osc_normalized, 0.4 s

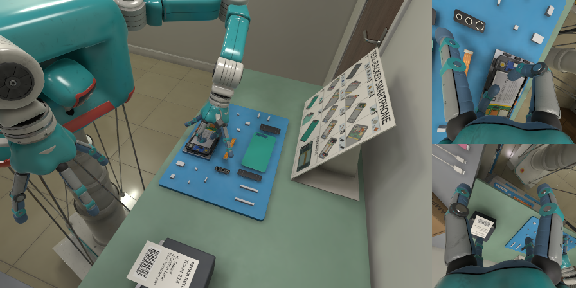R 356 -150 223, 0 0 -100, 0 100 0, 126, tips 0 -73 123, 72 0 123, 0 72 123, -72 0 123. L 371 233 49, -3 -31 -95, -12 -94 31, 23, tips 0 17 108, 91 0 113, 0 -19 108, -92 0 112. Camera 692 -221 592, -38 60 -70, 81 59 6

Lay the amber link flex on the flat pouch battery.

[0.000, 0.000, 0.000, 0.000, 0.000, 0.000, -1.00, 0.000, 0.000, 0.000, 0.000, 0.000, 0.000, 0.000, 0.000, 0.000, 0.000, 0.000, 0.000, 0.075, 0.082, 0.001, 0.104, -0.038, -0.408, 0.75, 0.000, 0.004, 0.015, 0.011, 0.000, -0.005, 0.000, 0.001, 0.019, -0.002, 0.000, 0.000]
